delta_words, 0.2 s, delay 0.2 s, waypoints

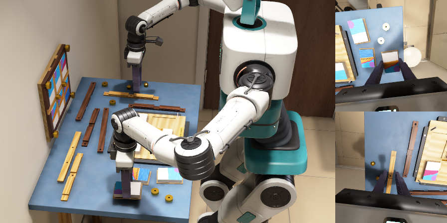R -100 1149 1683, 0 100 0, -14 0 -99, 31. L -105 1152 1136, 0 100 0, -4 0 -100, 54. Base. Camera 1207, 1 60 80, 100 -1 0

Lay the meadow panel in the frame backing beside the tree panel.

R right 0 tipaway 0 L right 10 up 15 away 10 tipaway 0 close 10 B500500500
